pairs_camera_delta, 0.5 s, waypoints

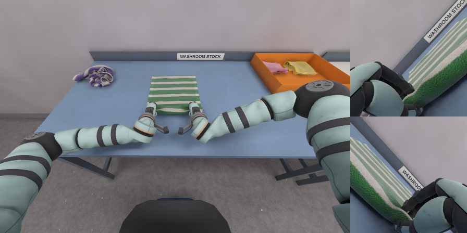R 79 -29 595, -2 9 100, -3 -100 9, 8, tips 13 29 105, 18 50 106, 4 50 105. L -103 -28 594, -1 9 100, 3 100 -9, 8, tips 14 -29 104, 18 -50 105, 3 -49 105. Base. Head 0 40. Camera 1278, 0 -60 -80

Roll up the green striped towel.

R: position x=+0 y=+6 z=-5 rotation rx=-1.4 ry=+0.0 rz=+0.0 grip=-3 thumb thumb_x=-1 thumb_y=+2 thumb_z=+0 index index_x=+0 index_y=-1 index_z=+0 middle middle_x=+0 middle_y=-2 middle_z=-1 | L: position x=+0 y=+7 z=-5 rotation rx=-1.1 ry=+0.0 rz=+0.0 grip=-8 thumb thumb_x=-1 thumb_y=-2 thumb_z=+0 index index_x=+0 index_y=+2 index_z=+0 middle middle_x=+0 middle_y=+2 middle_z=+0 | base forward=+0 left=+0 turn_left=+0.0
